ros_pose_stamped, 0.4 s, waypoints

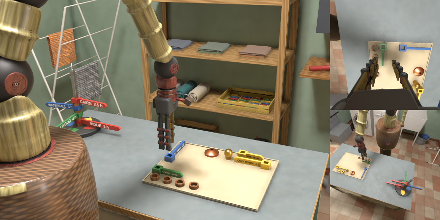R 450 -317 964, 0 1 -100, 98 -22 0, 45. Base. Camera -784 -541 1619, 90 17 -39, 17 -99 -4
pose: {position: {x: 0.4496, y: -0.3170, z: 0.9637}, orientation: {x: -0.780, y: -0.626, z: -0.003, w: 0.004}}
gripper: {position: 0.0450}
base: {forward: 0.0000, left: 0.0000, turn_left: 0.000}

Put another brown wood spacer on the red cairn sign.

pose: {position: {x: 0.3700, y: -0.4165, z: 0.9031}, orientation: {x: -0.779, y: -0.627, z: 0.001, w: 0.003}}
base: {forward: -0.0001, left: 0.0000, turn_left: 0.000}
